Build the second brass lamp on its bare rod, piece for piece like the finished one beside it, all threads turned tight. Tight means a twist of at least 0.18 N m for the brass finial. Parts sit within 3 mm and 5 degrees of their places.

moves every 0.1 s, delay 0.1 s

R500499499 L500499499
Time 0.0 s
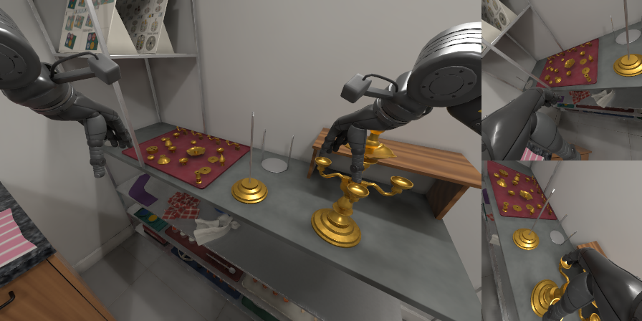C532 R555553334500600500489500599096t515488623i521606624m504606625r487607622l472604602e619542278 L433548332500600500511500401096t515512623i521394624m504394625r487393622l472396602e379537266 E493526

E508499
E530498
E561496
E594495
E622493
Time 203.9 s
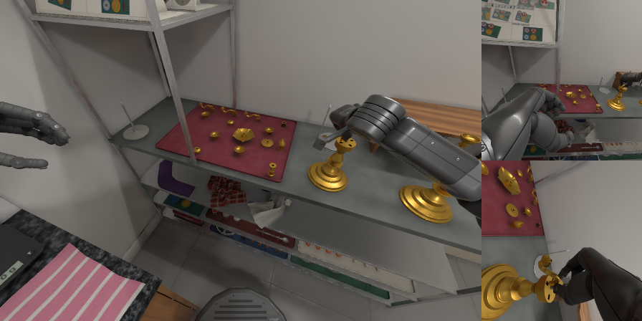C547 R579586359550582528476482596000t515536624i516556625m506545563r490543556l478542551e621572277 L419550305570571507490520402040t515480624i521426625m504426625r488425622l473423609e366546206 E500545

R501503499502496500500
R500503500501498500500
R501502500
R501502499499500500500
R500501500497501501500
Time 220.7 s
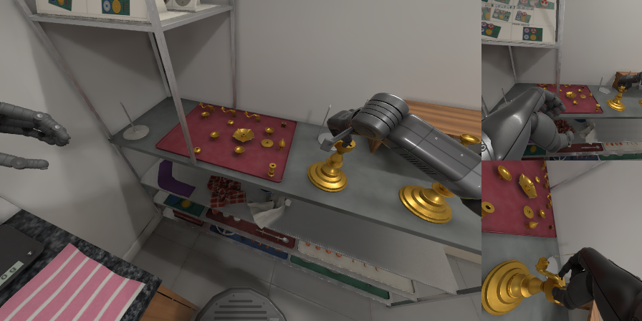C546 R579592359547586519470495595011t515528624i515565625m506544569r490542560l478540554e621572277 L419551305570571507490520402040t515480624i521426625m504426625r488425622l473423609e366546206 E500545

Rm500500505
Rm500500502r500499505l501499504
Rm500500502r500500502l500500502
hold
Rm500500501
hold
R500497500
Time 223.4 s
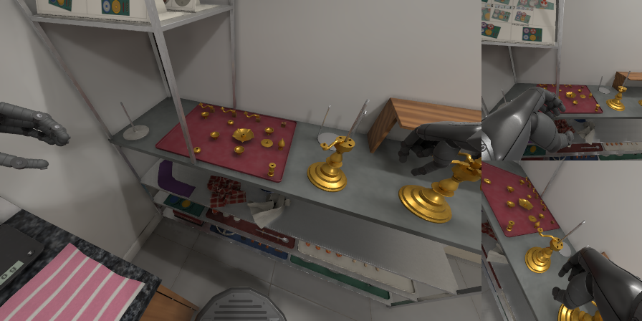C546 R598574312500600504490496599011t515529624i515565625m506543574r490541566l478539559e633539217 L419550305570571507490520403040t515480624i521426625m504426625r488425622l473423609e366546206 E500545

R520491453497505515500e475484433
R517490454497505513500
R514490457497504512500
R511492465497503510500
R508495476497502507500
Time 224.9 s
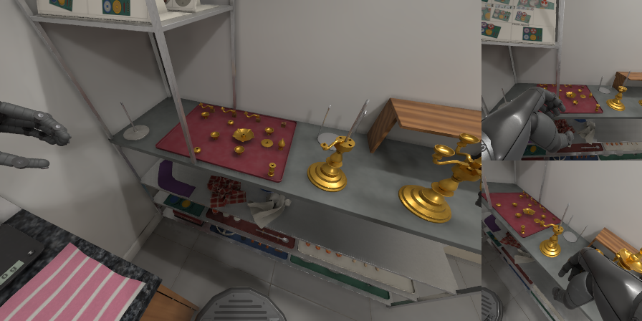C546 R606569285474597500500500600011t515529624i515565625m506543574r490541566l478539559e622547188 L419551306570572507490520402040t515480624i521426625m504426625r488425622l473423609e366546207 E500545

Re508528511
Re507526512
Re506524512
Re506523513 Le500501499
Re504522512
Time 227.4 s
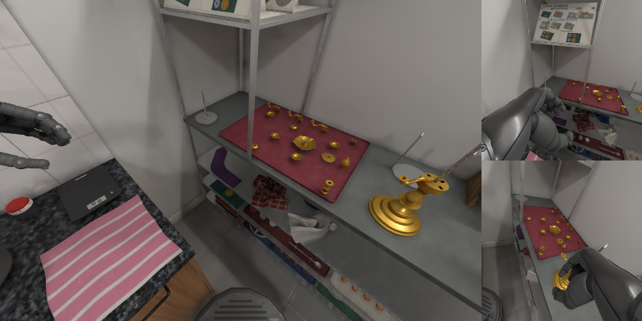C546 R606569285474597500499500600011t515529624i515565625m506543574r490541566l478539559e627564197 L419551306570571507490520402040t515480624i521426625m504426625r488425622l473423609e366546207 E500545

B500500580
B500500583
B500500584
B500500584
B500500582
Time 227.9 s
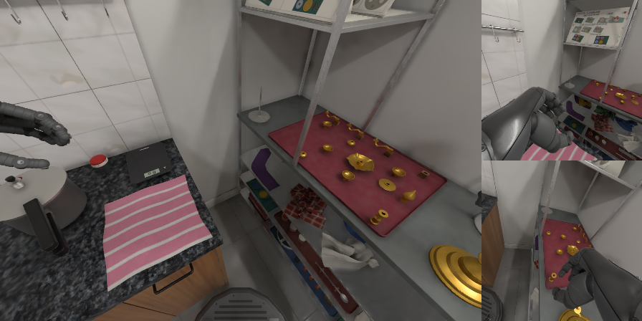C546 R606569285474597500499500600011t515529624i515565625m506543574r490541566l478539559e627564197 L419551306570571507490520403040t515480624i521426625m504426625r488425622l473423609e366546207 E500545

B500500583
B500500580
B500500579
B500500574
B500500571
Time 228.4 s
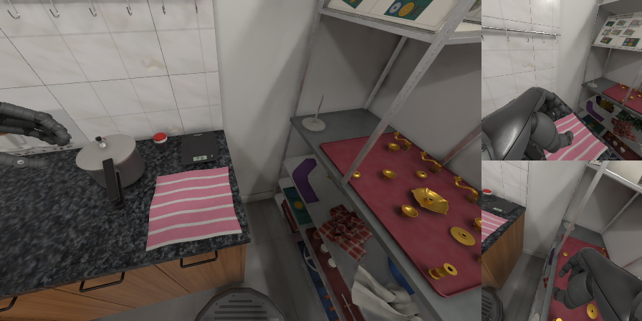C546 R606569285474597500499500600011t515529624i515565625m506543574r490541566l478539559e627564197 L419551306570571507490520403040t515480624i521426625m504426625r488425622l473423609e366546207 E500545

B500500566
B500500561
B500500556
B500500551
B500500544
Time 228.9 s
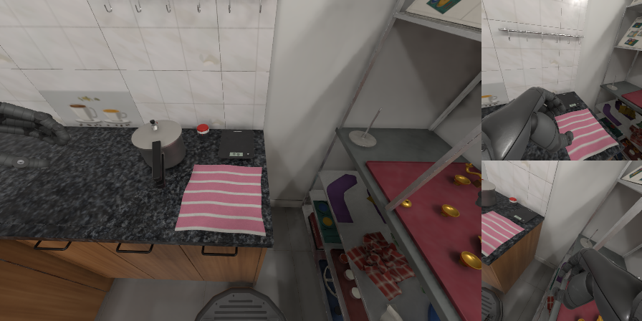C546 R606569285474597500499500600011t515529624i515565625m506543574r490541566l478539559e627564197 L419551306570571507490520403040t515480624i521426625m504426625r488425622l473423609e366546207 E500545

B500500537
B500500529
B500500523
B500500515
B500500508
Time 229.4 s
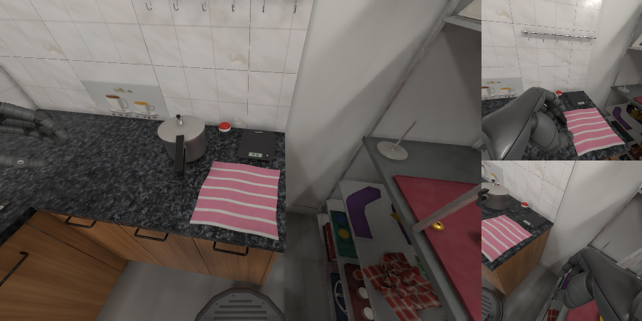C546 R606569285474597500499500600011t515529624i515565625m506543574r490541566l478539559e627564197 L419551306570571507490520403040t515480624i521426625m504426625r488425622l473423609e366546207 E500545

B500496502
B500486500
B499472499
B498460499
B498451499
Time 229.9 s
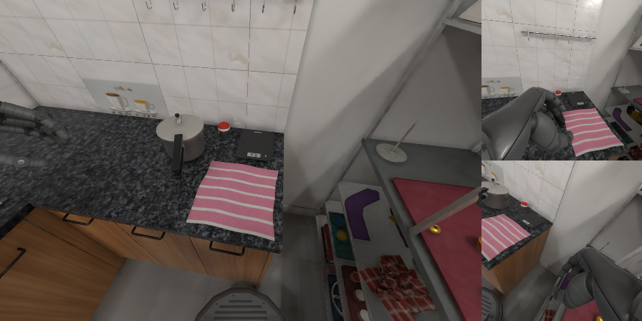C546 R608568285475597500499500600011t515529624i515565625m506543574r490541566l478539559e629564196 L420551305570571507490520403040t515480624i521426625m504426625r488425622l473423609e368546207 E500545

B498445499
B498444499
B498446500
B498454500
B498464499
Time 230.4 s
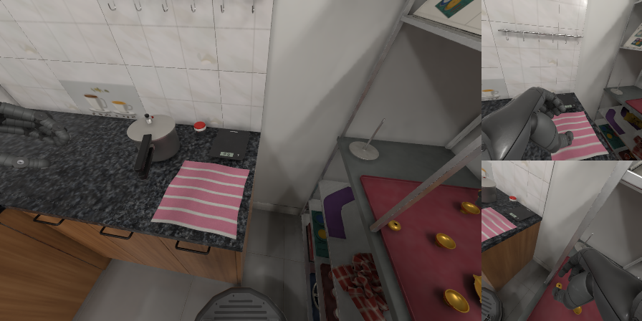C546 R606569285474597500499500600011t515529624i515565625m506543574r490541566l478539559e625564196 L419550306569572507490520402040t515480624i521426625m504426625r488425622l473423609e364546207 E500545

B499476499
B500490500
hold
hold
hold
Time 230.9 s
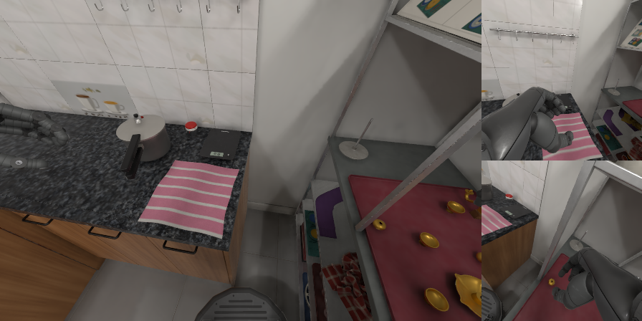C546 R606569285475597500499500600011t515529624i515565625m506543574r490541566l478539559e627564197 L418551306570571507490520402040t515480624i521426625m504426625r488425622l473423609e366546207 E500545

hold
hold
hold
hold
hold
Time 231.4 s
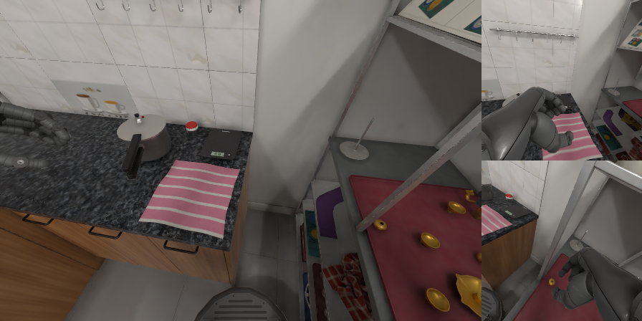C546 R606569285474597500500500600011t515529624i515565625m506543574r490541566l478539559e626564196 L419551306569572507490520403040t515480624i521426625m504426625r488425622l473423609e365546207 E500545

hold
E488499
E465496
E433493
E402490
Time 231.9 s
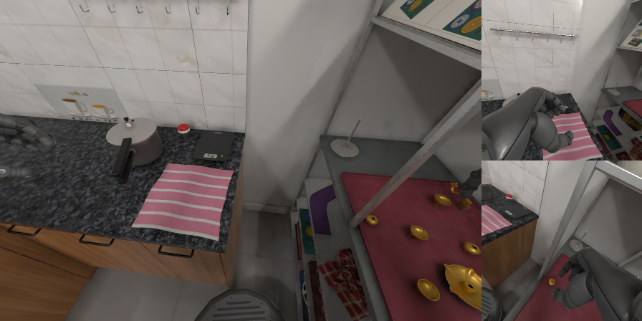C546 R599569298475597497487500599011t515529624i515565625m506543574r490541566l478539559e630565212 L410551295568572516502520402040t515480624i521426625m504426625r488425622l473423609e369546191 E493544

E375488
E355486
E345484
E344484
E353485
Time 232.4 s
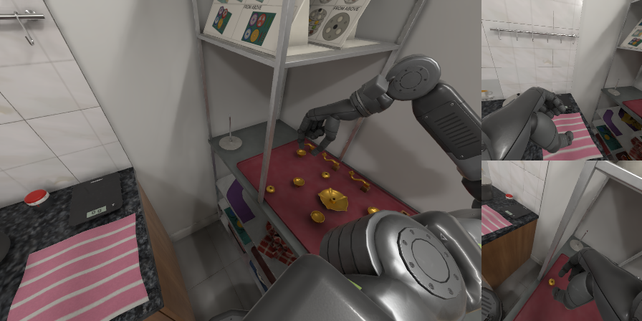C541 R524571347484597480423500563011t515529624i515565625m506543574r490541566l478539559e605566306 L389553216539572558569520430040t515480624i521426625m504426625r488425622l473423609e431548112 E449540

E372487
E398490
E431493
hold
hold
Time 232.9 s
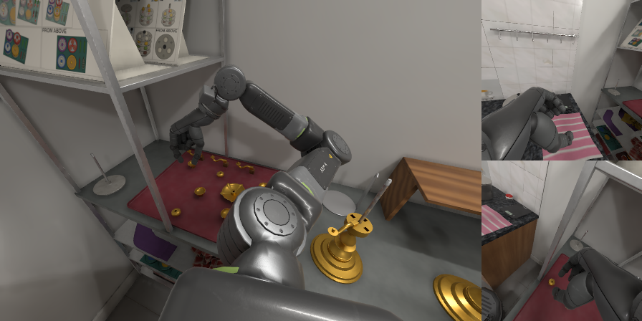C537 R461572343496597475401500516011t515529624i515565625m506543574r490541566l478539559e552568349 L410554162504572570595520474040t515480624i521426625m504426625r488425622l473423609e499550093 E419537

hold
hold
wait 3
R501500504501502499500
R504501508501504498500
R509502516502508496500
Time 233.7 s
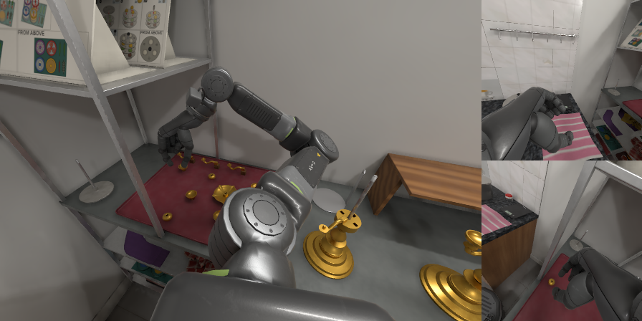C537 R460572344497597476401501516011t515529624i515565625m506543574r490541566l478539559e550568349 L411554160503572570595520476040t515480624i521426625m504426625r488425622l473423609e501550093 E418537

R513503523504512493500
R517505529505514492500
R518505532506515491500e507496495
R519505534506517491500
R518505533506517491500
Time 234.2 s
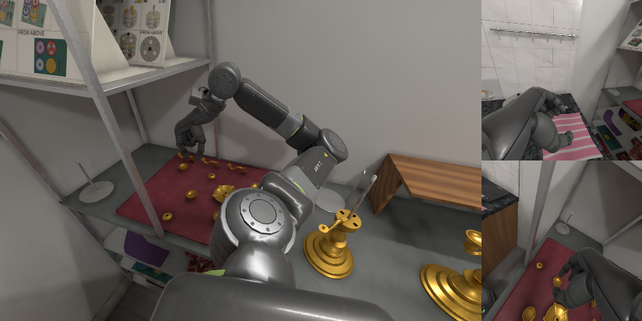C537 R469575358504598483409511539011t515529624i515565625m506543574r490541566l478539559e554565347 L411554160503572570595520476040t515480624i521426625m504426625r488425622l473423609e501550093 E418537

R519506533506517490500
R519505533506516490500
R519505534506516490500e504493498
R519506534506516491500e501493499
R518506534506517491500e502492499
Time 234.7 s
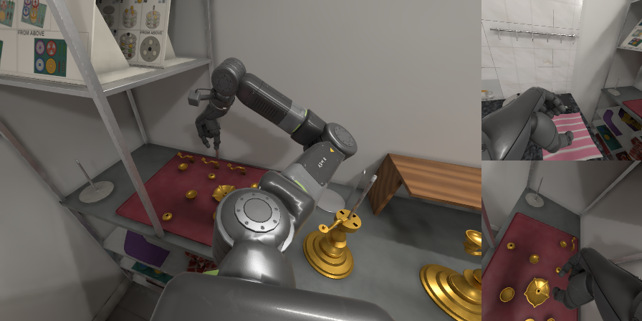C537 R480578376517598489428520566011t515529624i515565625m506543574r490541566l478539559e556560346 L411554160503572570595520476040t515480624i521426625m504426625r488425622l473423609e501550093 E418537

R519506533506517490500e501491500
R518505533506516490500
R518505533506516490500
R519506534507516490500
R518506534507516491500
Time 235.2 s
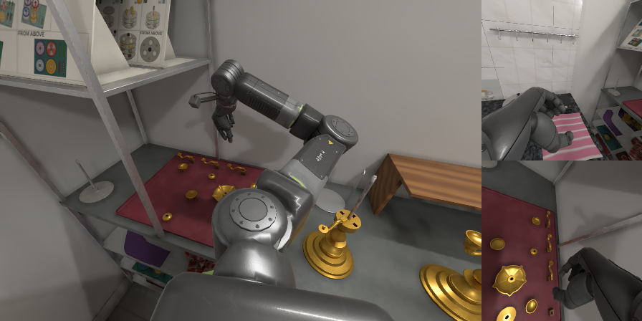C537 R492581394531595491455522587011t515529624i515565625m506543574r490541566l478539559e554554347 L411555160503572570595520476040t515480624i521426625m504426625r488425622l473423609e501550093 E418537

R517506533506516491500
R517508532506516491500
R514512528506516491500e490497507
R512516524506517490500
R508522518506517490500
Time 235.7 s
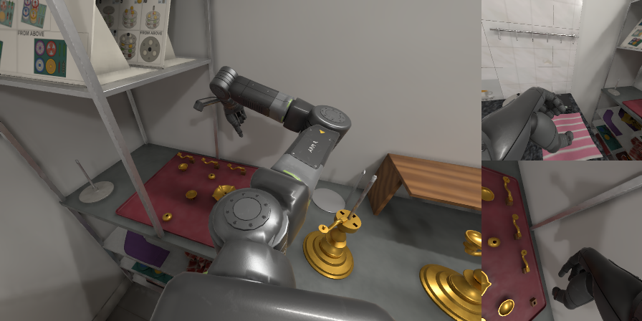C537 R502586410543590490487518597011t515529624i515565625m506543574r490541566l478539559e548551351 L411554160503572570595520476040t515480624i521426625m504426625r488425622l473423609e501550093 E418537

R504527514507516490500
R500533508507516491500
R498537504506516491500
R497538502506516491500
R497537501505515491500
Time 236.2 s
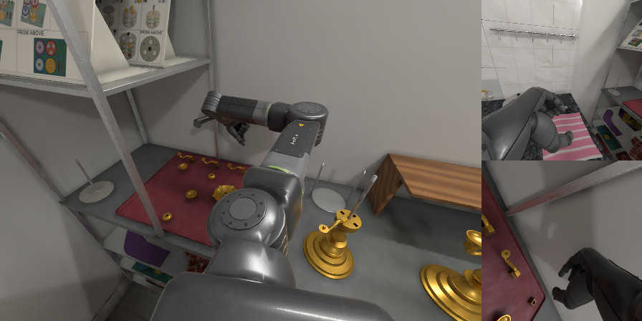C537 R504603416554582484519507598011t515529624i515565625m506543574r490541566l478539559e537551358 L411554160503572570595520476040t515480624i521426625m504426625r488425622l473423609e501550093 E418537

R497532500504510494500
R498527500502506497500
R499524499
R499523499
R498520499
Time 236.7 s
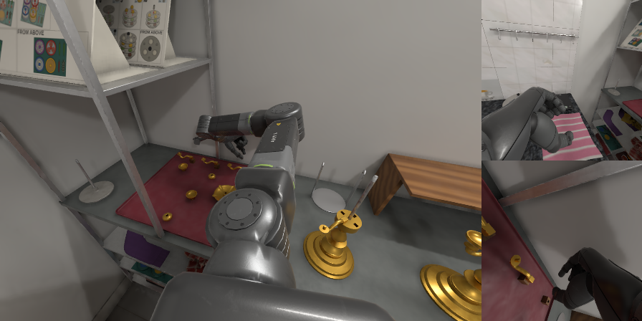C537 R504619415558579479533501594011t515529624i515565625m506543574r490541566l478539559e529553361 L412554160503572570595520476040t515480624i521426625m504426625r488425622l473423609e501550093 E418537

R498515499
R499508499
R499502500
hold
hold
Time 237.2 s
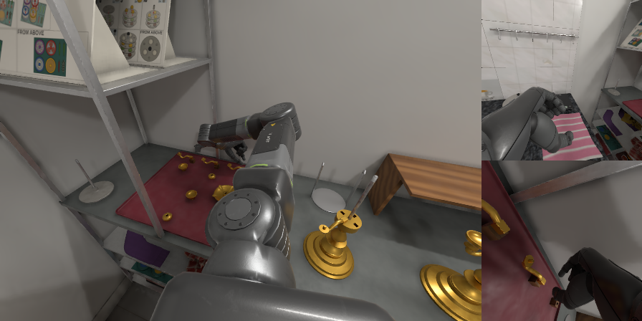C537 R504625416558579480533501595011t515529624i515565625m506543574r490541566l478539559e527553361 L411554160503572570595520476040t515480624i521426625m504426625r488425622l473423609e501550093 E418537

hold
hold
R498499499
R498498498
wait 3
R499504499
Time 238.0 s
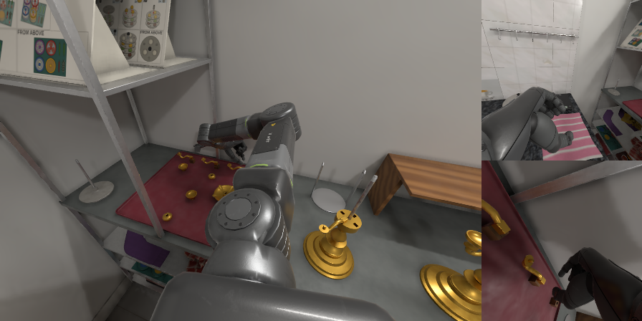C537 R503624415558579480533501595011t515529624i515565625m506543574r490541566l478539559e527553361 L411554160503572570595520476040t515480624i521426625m504426625r488425622l473423609e501550093 E418537

R499509499
R499516499501499499500
R499520499
R499519499
R499515500
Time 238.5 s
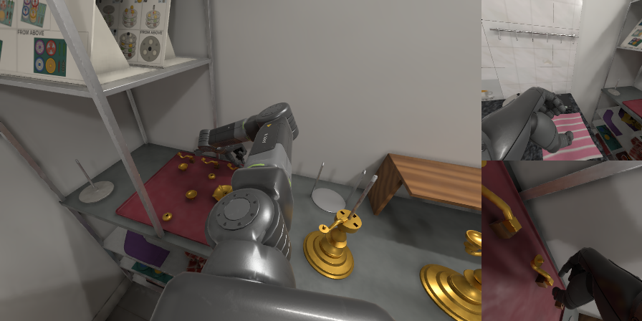C537 R504632415559579481532500595011t515529624i515565625m506543574r490541566l478539559e524555363 L411554160503572570595520476040t515480624i521426625m504426625r488425622l473423609e501550093 E418537

R499508500
hold
hold
R499499499t501502500i500498500
Rt500504500i500496500
hold
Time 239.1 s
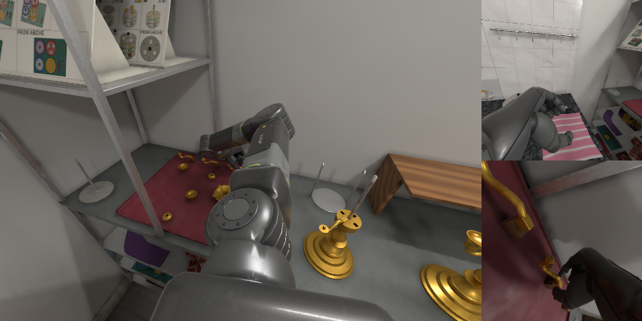C537 R504635415559579481532500595009t515530624i516565625m506543574r490541566l478539559e523555363 L412554160503572570595520476040t515480624i521426625m504426625r488425622l473423609e501550093 E418537

Rt500503500i500496500
Rt500503500i500496500
Rt500503500i500496500
Rt500503500i500496500
Rt500499500i501495500
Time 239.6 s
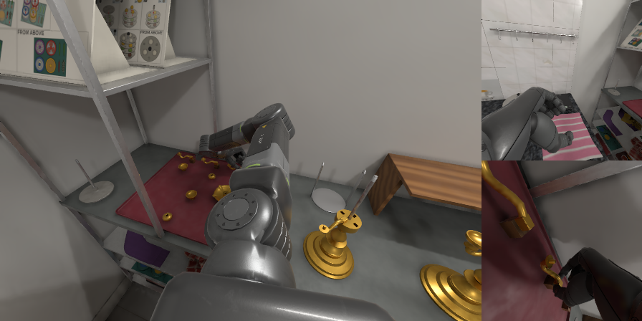C537 R504635415559579481532500595002t515534624i516559626m506543574r490541566l478539559e523555363 L412554160503572570595520476040t515480624i521426625m504426625r488425622l473423609e501550093 E418537

Rt501510497i502490496m500500499r500500499l501500499
Rt502521492i504480491m500500497r500500497l501500497
Rt504531486i506473485
Ri504474486m500500497r500500497l501500497
Ri504473486m500500497r500500497l501500498
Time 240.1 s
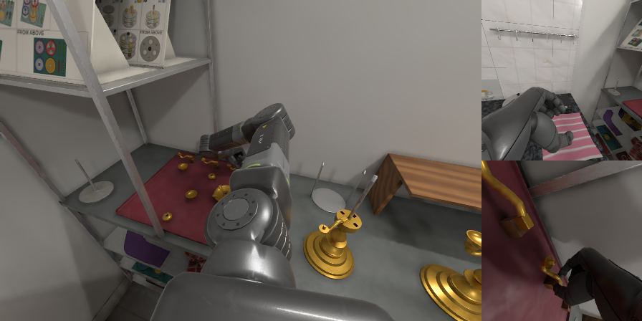C537 R504635415559579481532500595000t515536624i517556625m506543571r490540563l479539557e523555363 L411554160503572570595520476040t515480624i521426625m504426625r488425622l473423609e501550093 E418537

Rm500500497l500500498
Rm500500497r500500497l500500498
R499497499
R499493499m500500497r500501497l500501498
R499487500
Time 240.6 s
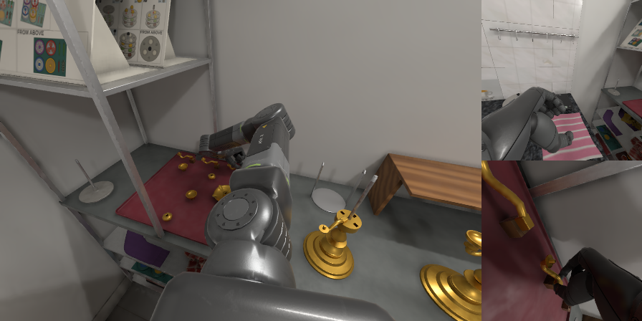C537 R504635415559579481532500595000t515536624i516556625m506544567r490540559l479540553e523555363 L411554160503572570595520476040t515480624i521426625m504426625r488425622l473423609e501550093 E418537

R499479500e513498496
R500472499501500501500m500501497r500501498l500501499e517498495
R500464498501500502500
R500459499502500503500
R499465499502500503500r499501499l500501499
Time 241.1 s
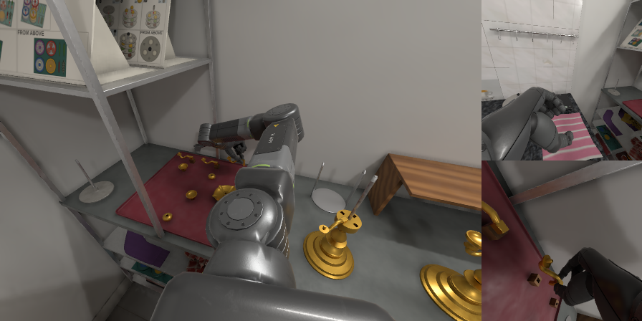C537 R504619415556581482531499595000t515536624i516556625m507545563r490542556l478541552e531553360 L411554160503572570595520476040t515480624i521426625m504426625r488425622l473423609e501550093 E418537

R499474499
R499478499501497500500
R499479499501493500500
R500473498500487500500
R500466498500484500500
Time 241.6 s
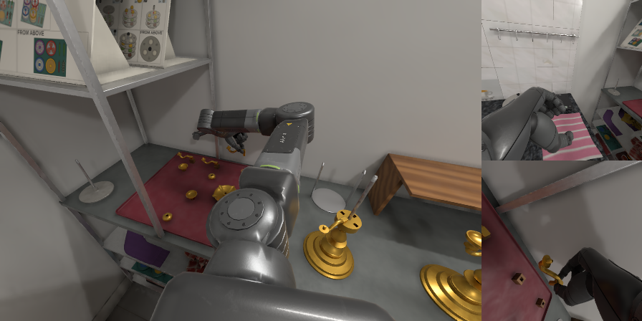C537 R504606415556582490521498598000t515536624i516556625m507545563r489543556l478542551e538550357 L411554160503572570595520476040t515480624i521426625m504426625r488425622l473423609e501550093 E418537

R500463496500482500500e524496487
R499463495500481500500
R496464492500481500500
R494466489500481500500
R491469486500481500500
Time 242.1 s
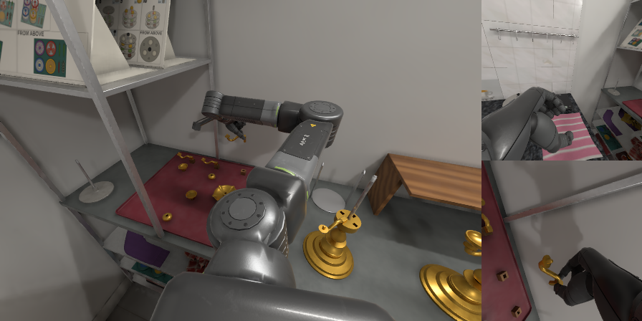C537 R503588413556582509487498599000t515536624i516556625m507545563r489543556l478542551e550548350 L411554160503572570595520476040t515480624i521426625m504426625r488425622l473423609e501550093 E418537

R488472483500482500500
R485474479500482500500
R483476475499482500500
R481477473499481500500
R481477473500481500500
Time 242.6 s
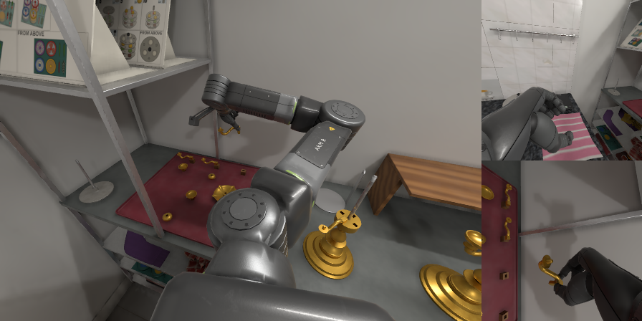C537 R495575402550582528454498589000t515536624i516556625m507545563r489543556l478542551e556546345 L411554160503572570595520476040t515480624i521426625m504426625r488425622l473423609e501550093 E418537

R481478473500481500500e508505494
R481478474500481500500e506507496
R481478474499481500500e503505498
R481478474499482500500e501504500
R481478474500482500500e499505502
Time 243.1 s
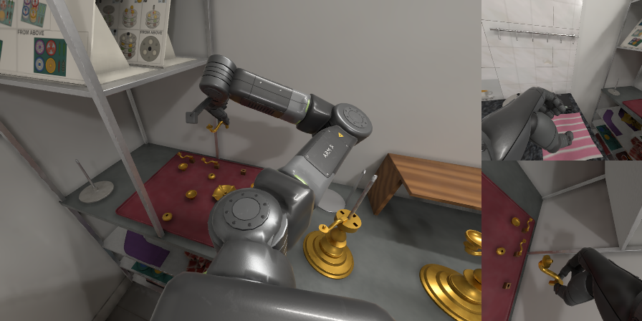C537 R485563389537582543427498568000t515536624i516556625m507545563r489543556l478542551e558548344 L411554160503572570595520476040t515480624i521426625m504426625r488425622l473423609e501550093 E418537

R481478474500481500500
R482478474499481500500t506528487r500501500
R482479474499481500500
R482478474500481500500
R482478475500482500500
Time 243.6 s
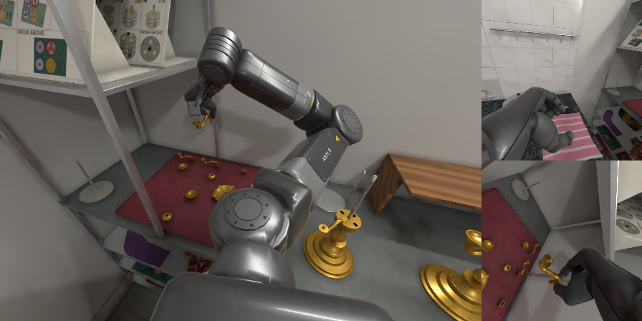C537 R475551375520582554408498538000t516536624i516556625m507545563r490543556l478542551e554550347 L411554160503572570595520476040t515480624i521426625m504426625r488425622l473423609e501550093 E418537

R483480477499483500500
R484483480499485500500
R489488487499490500500
R493493492500494500500
hold
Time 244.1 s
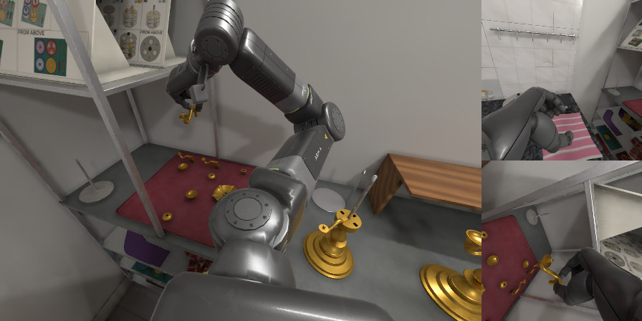C537 R469544366507582557401498516000t516536624i516556625m507545563r490543556l478542551e548549351 L411554160503572570595520476040t515480624i521426625m504426625r488425622l473423609e501550093 E418537

R498498499
R499499500499500500500
hold
hold
hold
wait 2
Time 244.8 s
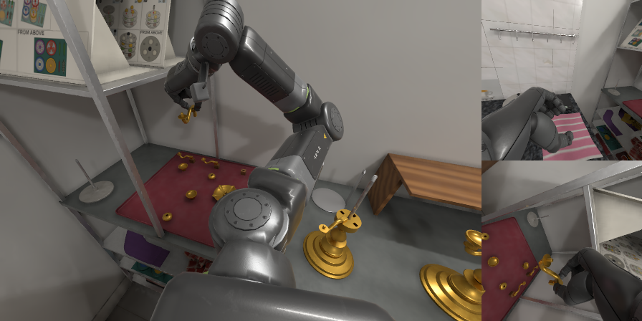C537 R468544366507582557401498515000t516536624i516556625m507545563r490543556l478542551e548549351 L411554160503572570595520476040t515480624i521426625m504426625r488425622l473423609e501550093 E418537

R498500501
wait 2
R499499500
hold
B500503500
B500513500
B501526500
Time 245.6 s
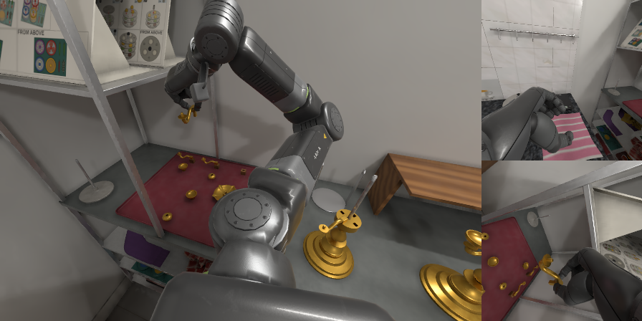C537 R468544366507582556401498515000t516536624i516556625m507545563r490543556l478542551e548549349 L411554160503572570595520476040t515480624i521426625m504426625r488425622l473423609e501550091 E418537

B501539500
B502549500
B502555500
B502555500
B501553501
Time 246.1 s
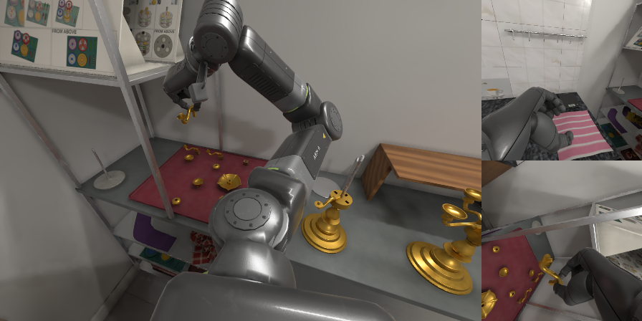C537 R468543365507582557401498515000t516536624i516556625m507545563r490543556l478542551e547549349 L411554160503571570595520476040t515480624i521426625m504426625r488425622l473423609e501550090 E418537

B501545501
B501537500
B501525500
B500511500
B500502496
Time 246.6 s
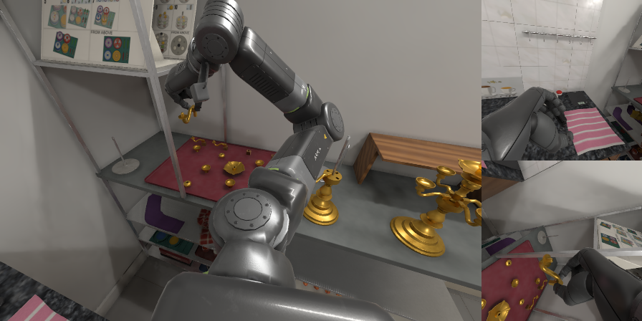C537 R468543367507582557401498515000t516536624i516556625m507545563r490543556l478542551e549550353 L412555161503571570595520476040t515480624i521426625m504426625r488425622l473423609e501550095 E418537

B500499490
B500499482
B500499475
B500500468
B500501460
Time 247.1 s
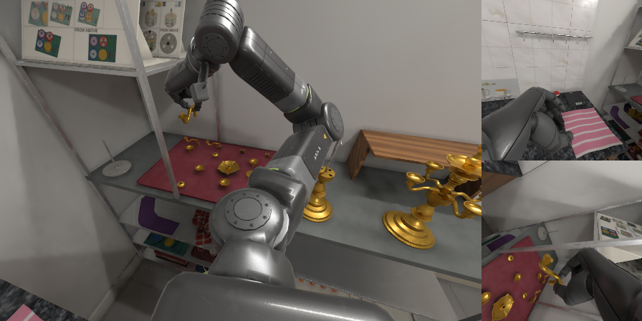C537 R468544366507582557401498515000t516536624i516556625m507545563r490543556l478542551e550549350 L411554160503572570595520476040t515480624i521426625m504426625r488425622l473423609e499550092 E418537

B500501453
B500500448
B500499442
B500499436
B500500431
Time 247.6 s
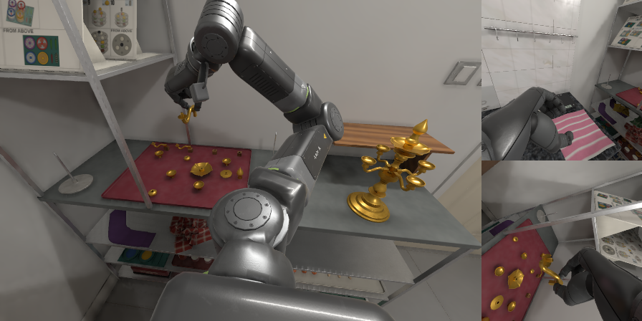C537 R468544366507582557401498515000t516536624i516556625m507545563r490543556l478542551e551549350 L411554160503571570595520476040t515480624i521426625m504426625r488425622l473423609e497550093 E418537

B500500427
B500500425
B500500422
Rt504528487 B500500419
B500500418
